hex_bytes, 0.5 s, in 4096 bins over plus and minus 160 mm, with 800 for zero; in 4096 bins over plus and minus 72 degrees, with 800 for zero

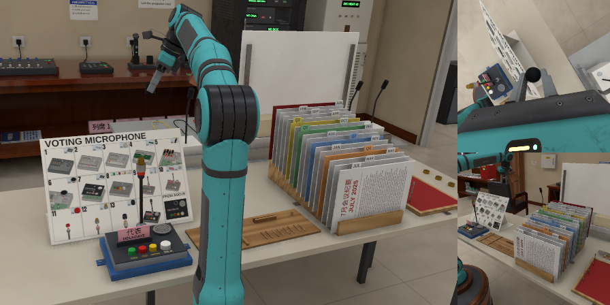R -216 341 1383, -44 90 -3, -7 -1 100, 29. Base. Camera 737, 2 37 93, 100 -7 0

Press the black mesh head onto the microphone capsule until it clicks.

9BE1CA681800800800D3E800800800
